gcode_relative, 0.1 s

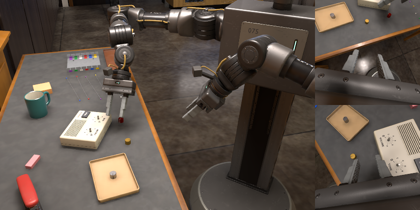R 483 -416 89, 60 19 -78, 29 -96 -1, 40. L 441 -149 158, 14 -60 -78, -97 -24 0, 44. Camera 1144 159 654, -73 -44 -52, -51 86 0

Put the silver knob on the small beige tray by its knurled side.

T1 G91 G1 X-7.2 Y-1.1 Z13.3 A0.1 B0.2 C-2.7 S40.1
